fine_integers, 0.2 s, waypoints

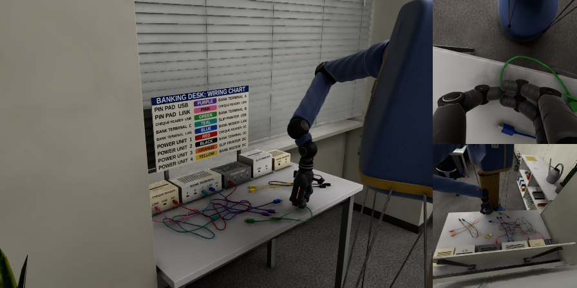R 408 -293 17, 5 -1 -100, 25 97 0, 0, tips 0 -14 158, 15 2 159, -15 1 159. Camera 117 1081 721, 44 -85 -29, -89 -45 -2
40834,-29301,1738,3959,30614,-55,0,0,-1407,15771,1517,161,15934,-1517,136,15910

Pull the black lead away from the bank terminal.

41680,-29905,1606,6086,30278,-99,0,0,-1116,15634,1517,-31,15768,-1517,-113,15778
